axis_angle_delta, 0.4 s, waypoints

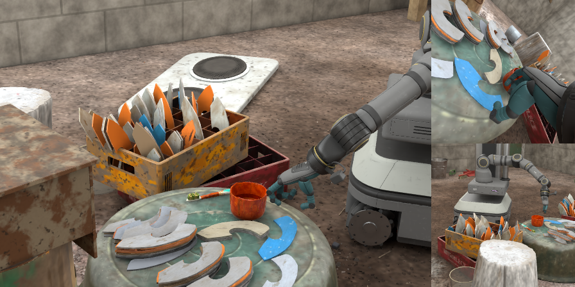R 347 500 260, 0 0 -100, 100 -2 0, 26, tips 13 13 90, 13 66 91, 5 37 62. Camera 193 1792 1025, 22 -88 -43, -97 -25 2

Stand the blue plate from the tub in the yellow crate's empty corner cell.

position: 0.1 0.4 -6.4; gripper: 2.6; thumb: 0.0 0.1 0.0; index: 0.0 0.0 0.0; middle: 0.0 0.0 0.0
